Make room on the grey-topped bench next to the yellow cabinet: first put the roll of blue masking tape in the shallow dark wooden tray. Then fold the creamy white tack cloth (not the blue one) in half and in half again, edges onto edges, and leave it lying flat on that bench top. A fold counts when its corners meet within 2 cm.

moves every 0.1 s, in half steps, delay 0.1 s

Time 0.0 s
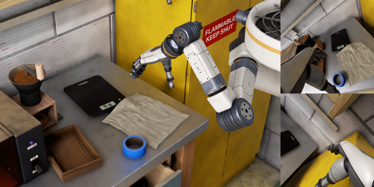C537 R514683641500600500416500555096t515488623i521606624m504606625r487607622l472604602e586652670 L514707547500600499584499445096t515512623i521394624m504394625r487393622l472396602e568706500

hold
L492512494
L480528483500498500500
L471550475e515530505
L464570470500496500500
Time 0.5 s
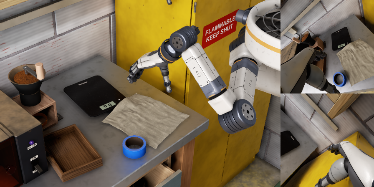C537 R514682641500600500416500555096t515488623i521606624m504606625r487607622l472604602e586652670 L511711544501600499584499446096t515512623i521394624m504394625r487393622l472396602e569707500

L464582470
L468590472500496500500e528542511
L473598478e527546513
L479598484500496503500
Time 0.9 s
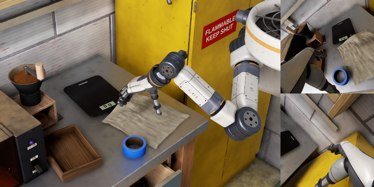C537 R514683641500600500416500555096t515488623i521606624m504606625r487607622l472604602e586652670 L503730538501600500586499449096t515512623i521394624m504394625r487393622l472396602e575715502

L483596486498496501500
L487596488500496500500
L491584492
L493566495
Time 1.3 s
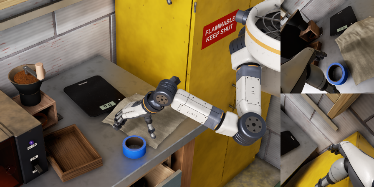C537 R514682641500600500416500555096t515488623i521606624m504606625r487607622l472604602e586652670 L500751535501600500587499451096t515512623i521394624m504394625r487393622l472396602e580722505

L497542497
L499516498
L500502500
hold
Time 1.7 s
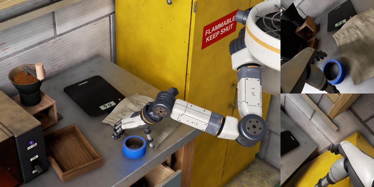C537 R514682641500600500416500555096t515488623i521606624m504606625r487607622l472604602e586652670 L499758534500600500587500451096t515512623i521394624m504394625r487393622l472396602e582724506

hold
L498508501
L497524505500498500500
L497534505
L498534504
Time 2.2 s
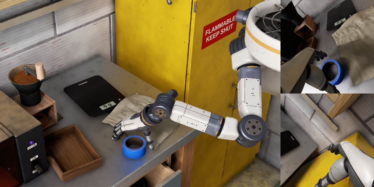C537 R514683641500600500416500555096t515488623i521606624m504606625r487607622l472604602e586652670 L498763535500600500588500452096t515512623i521394624m504394625r487393622l472396602e582726507

L500524500
hold
hold
Lt500499500i500501500m500501500r500501500l500501500
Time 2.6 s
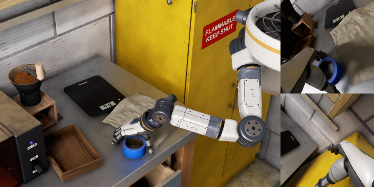C537 R514682641500600500416500555096t515488623i521606624m504606625r487607622l472604602e586652670 L498766535500600500588500452096t515512623i521394624m504394625r487393622l472396602e583726507

Lt500496501i500505501m500505500r500505500l500503502
Li500506501
Lt500492501i500507501m500505500r500505500
Li500506500m500505500r500505500l500502501
Lt500494500i500505500m500505500r500505500l500503502
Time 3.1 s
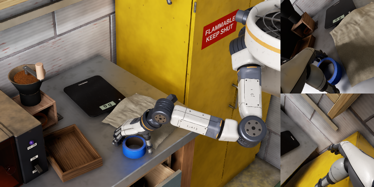C537 R514682641500600500416500555096t515488623i521606624m504606625r487607622l472604602e586652670 L498766535500600500588500452089t515505624i521402626m504399625r488399622l472399604e583726507

Lt500496500i500504500m500505500r500505500
Lt500496500i500505500m500505500r500505500l500502501
Lt500495500i500505500m500505500r500505500l501505502
Lt500495500i500504500m500505500r500505500l500505502
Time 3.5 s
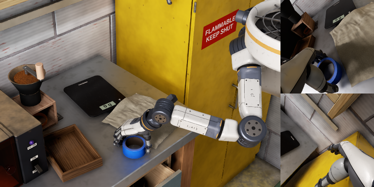C537 R514682641500600500416500555096t515488623i521606624m504606625r487607622l472604602e586652670 L498766535500600500588500452079t515500624i521408625m504405625r488405622l472403606e583726507

Lt500495500i500505500m500505500r500505500l500505502
Lt500501500i501500500m500505500r500505500l500506501
Lt500497500i500501500m500501500r500505500l500503500
Lt500491500i500503500
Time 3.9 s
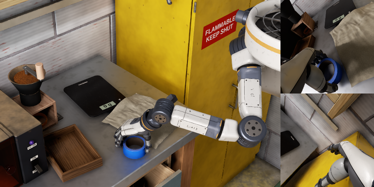C537 R514682641500600500416500555096t515488623i521606624m504606625r487607622l472604602e586652670 L498766535500600500588500452073t515498624i521410625m504410625r488411622l473411609e583726507

Lt500486500i499506500m500501500
Lm500503500
Lt500487500i500508500m500505499r500502500l499498499
Ll499498499
Lm500505500l499498499
Ll499497498
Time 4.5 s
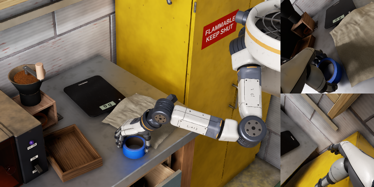C537 R514682641500600500416500555096t515488623i521606624m504606625r487607622l472604602e586652670 L498766535500600500588500452071t515496624i521411625m504409625r488415622l474418611e583726507

hold
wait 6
L500490500
L500472500
L497452500
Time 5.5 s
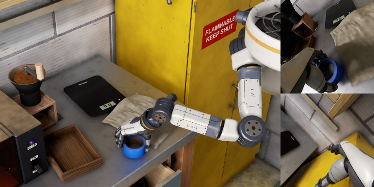C537 R514683641500600500416500555096t515488623i521606624m504606625r487607622l472604602e586652670 L498764535500600500588500452071t515496624i521411625m504409625r488415622l474417611e583726507

L496438498
L483440496e474474488
L465452493
L467472492
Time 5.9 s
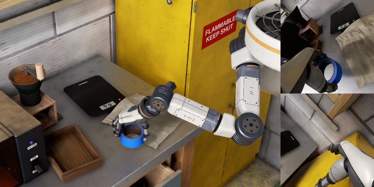C537 R514682641500600500416500555096t515488623i521606624m504606625r487607622l472604602e586652670 L494751534500600500588500452071t515496624i521411625m504409625r488415622l473417611e576721505

L483488496
hold
hold
hold
Le500512506
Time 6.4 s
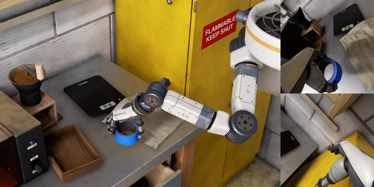C537 R514682641500600500416500555096t515488623i521606624m504606625r487607622l472604602e586652670 L492750534500600500588500452071t515496624i521411625m504409625r488415622l473417611e574720504

Le496530517
L501502502e492540525
L500502503e489540528
L500500503e486540530
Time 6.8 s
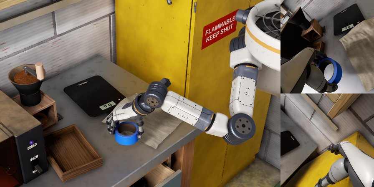C537 R514682641500600500416500555096t515488623i521606624m504606625r487607622l472604602e586652670 L492750534500600500588500452071t515496624i521411625m504409625r488415622l473417611e573725508

Le486538533
L500500503e485536534
Le482534537
L498500501e479530537
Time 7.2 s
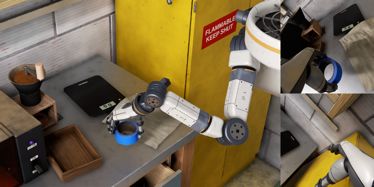C537 R514682641500600500416500555096t515488623i521606624m504606625r487607622l472604602e586652670 L492750534500600500588500452071t515496624i521411625m504409625r488415622l473417611e570734515

L473500496e466510521
L440500488e450482503
L416498482
L408498481500502500500
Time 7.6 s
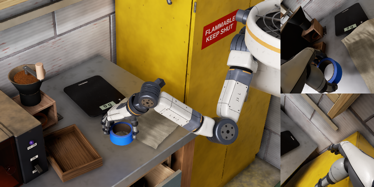C537 R514682641500600500416500555096t515488623i521606624m504606625r487607622l472604602e586652670 L486750533500600500588500452071t515496624i521411625m504409625r488415622l473417611e562735519

L406500483
L403498483
L413498485
L425500486
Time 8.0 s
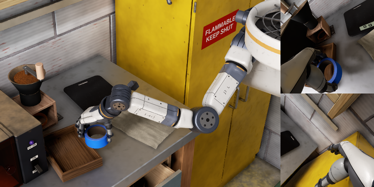C537 R514683641500600500416500555096t515488623i521606624m504606625r487607622l472604602e586652670 L466750529501600500587499451071t515496624i521411625m504409625r488415622l473416611e547724520

L431504488e446448523
L444528490e454462529
L457556490
L475564498
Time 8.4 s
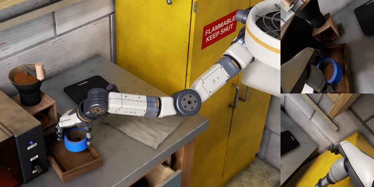C537 R514682641500600500416500555096t515488623i521606624m504606625r487607622l472604602e586652670 L450754525501600501588499452071t515496624i521411625m504409625r488415622l473416611e532713528

L490552501
L498528501497500503500
L498510501
L500502500
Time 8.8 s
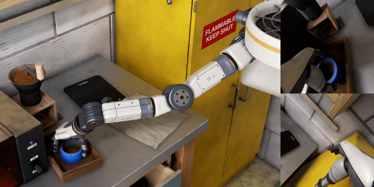C537 R514682641500600500416500555096t515488623i521606624m504606625r487607622l472604602e586652670 L448763525500600500588500452071t515496624i521411625m504409625r488415622l473416611e530713530

hold
Lt501489500i499506500m500504499l500499499
Lt500496500i500502500m500501500r500501500
L500500500t500501500i500499500m500499500r500499500
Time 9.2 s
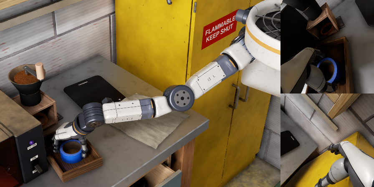C537 R514682641500600500416500555096t515488623i521606624m504606625r487607622l472604602e586652670 L448764525500600500588500452071t515496624i521411625m504409625r488415622l473416611e531714530

Lt500503500i500497500m500497500r500497500l499495499
Lt500505500i500495500m500495500r500494500l499493498
Lt500510500i500490500m500490500r500487500l500490497
Lt500508500i500492500m500493500r500488500l499488496
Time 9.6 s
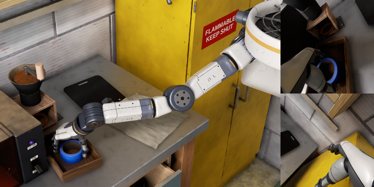C537 R514682641500600500416500555096t515488623i521606624m504606625r487607622l472604602e586652670 L448764525500600500588500452078t515500624i521407625m504406625r488412622l473415610e531714530

L500486500t500504500r500491500l499490497
L500468500l499492497
L503454497r500499500l500495498
L508444494
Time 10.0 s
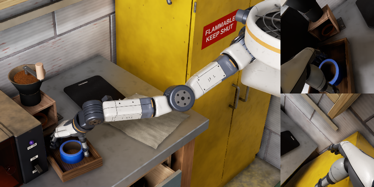C537 R514683641500600500416500555096t515488623i521606624m504606625r487607622l472604602e586652670 L448761525500600500588500452093t515507624i521399625m504400625r487399622l472403606e531713529

L513448491502500499500i500501500
L518458490
L512476492
hold
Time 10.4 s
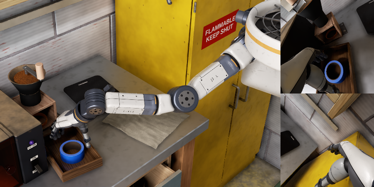C537 R514682641500600500416500555096t515488623i521606624m504606625r487607622l472604602e586652670 L451750523500600500588500452092t515507624i521400625m504400625r487400622l472400605e533711525

hold
hold
hold
L522502513500502500500t500488500i500512500m500511500r500510500l500507503
L544504523t500487500i500513500m500512500r500511500l500508504e543546476
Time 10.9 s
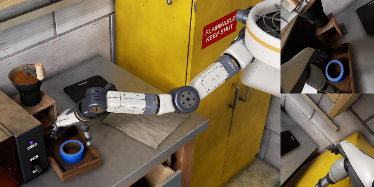C537 R514682641500600500416500555096t515488623i521606624m504606625r487607622l472604602e586652670 L451748523500600500588500452092t515507624i521400625m504400625r487400622l472400605e534711524

L560506527500502500500t500489500i500512500m500512500r500511500l500507503e554556477
L570506532502504499500t500489500i500513500m500512500r500511500l500511502e560554481
L577506537t500488500i500513500m500512500r500512500l500512501
L578506539500504500500t500489500i500511500m500512500r500512500l500511500
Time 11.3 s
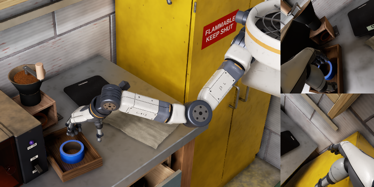C537 R514683641500600500416500555096t515488623i521606624m504606625r487607622l472604602e586652670 L465749530500600500586500450058t515490625i521419625m504417625r487415622l473414610e548725518

L578506539500504500500t500491500i500505500m500505500r500505500l500509500
L578508539502504499500t500498500i500503500m500505500r500505500l500504500
L576512540500506497500t500497500l500503500e557530499
L573514540500506497500t500497500i500503500m500502500r500503500
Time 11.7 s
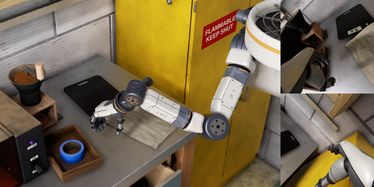C537 R514682641500600500416500555096t515488623i521606624m504606625r487607622l472604602e586652670 L480750538499600500585501448040t515481625i521427625m504425625r488424622l473424609e559733518

L575518541502504499500t501486497i500508499m500504499
L573522540502504499500t500495499i500502500m500502500
L572524538502506499500t499502500i500497500m500500501
L572526538m500498500
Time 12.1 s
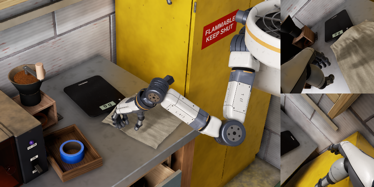C537 R514683641500600500416500555096t515488623i521606624m504606625r487607622l472604602e586652670 L497754547499600500584500445026t516472623i521433625m504429625r488426622l472425609e572739520

L571530537500504500500m500499500
L568538537
L552544530t500501500
L530544517
